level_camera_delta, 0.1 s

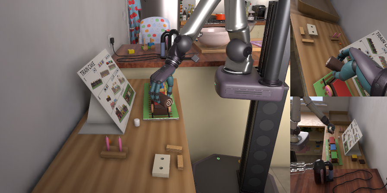R 56 373 827, -3 100 -1, -81 -3 -58, 41, tips 16 19 125, 24 74 126, 7 75 125, -10 41 61, -21 40 55. Base. Camera 494, -2 40 92, 100 4 0

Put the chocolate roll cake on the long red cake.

R497492536499524502485t500505500i500498500m500499499r500500501l500500500 B500500500
